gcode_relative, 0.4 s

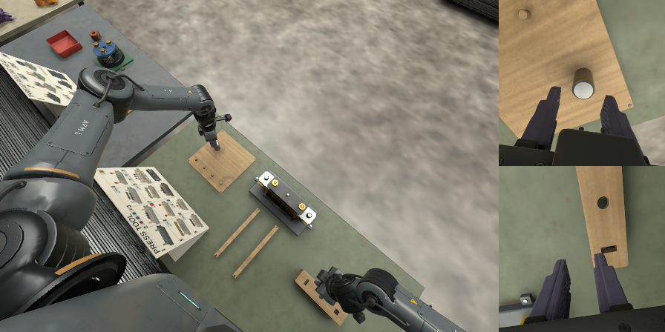R 250 -250 132, 0 0 -100, -99 17 0, 29. L 492 426 105, 0 0 -100, 71 71 0, 48. Base. Camera 206 31 939, 30 20 -93, 56 -83 0

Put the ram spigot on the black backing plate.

T2 G91 G1 X4.5 Y-0.4 Z-25.9
